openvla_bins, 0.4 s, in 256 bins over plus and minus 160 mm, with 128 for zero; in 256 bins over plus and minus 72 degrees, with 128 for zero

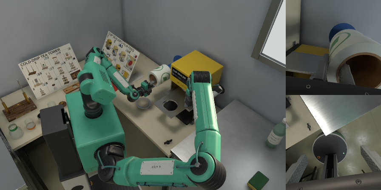R 230 85 1144, 0 70 71, 35 67 -66, 110. L 92 -89 1789, 76 -47 45, -1 -70 -71, 20. Base. Camera 2152, 0 -70 -71

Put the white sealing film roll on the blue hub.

128 128 128 128 128 128 255 134 124 131 128 128 128 0 128 128 128
